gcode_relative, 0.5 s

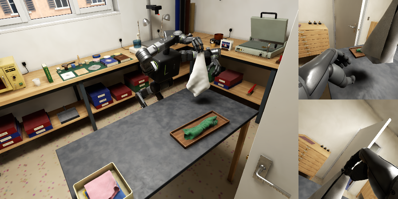R 519 -81 417, 71 0 -71, 71 0 71, 0, tips 11 45 122, 19 52 125, 5 56 126, -13 48 122, -27 50 110. L 501 79 186, 0 -72 -70, -97 17 -17, 38, tips 15 -20 124, 21 -73 125, 4 -73 125, -12 -74 122, -28 -75 109. Base. Camera 1292 -1060 823, -70 47 -54, 59 80 -8

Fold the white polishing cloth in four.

T1 G91 G1 X0.0 Y1.2 Z0.1
T2 G91 G1 X0.0 Y1.1 Z-0.1 A0.0 B0.0 C0.0 S38.0
M100 (base) 0.0 -16.4 0.0
